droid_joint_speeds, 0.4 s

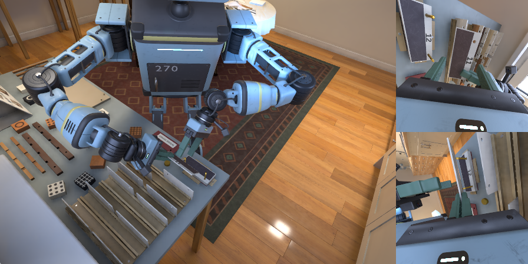R joints 105 38 -95 91 -46 57 -2, 484 -55 117, -26 75 -61, 44 -47 -77, 2. L joints 108 33 -93 120 52 -59 -39, 486 2 137, 44 -47 -76, 53 -55 65, 73. Torso joints 424. Base. Camera 993 -70 767, -69 14 -71, 12 99 8

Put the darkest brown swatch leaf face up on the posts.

[0.00, 0.00, 0.00, 0.00, 0.00, 0.00, 0.00, 1.00, -0.05, -0.08, -0.03, -0.12, -0.05, 0.03, -0.02, 0.34, 0.000, 0.000, 0.000, 0.000]
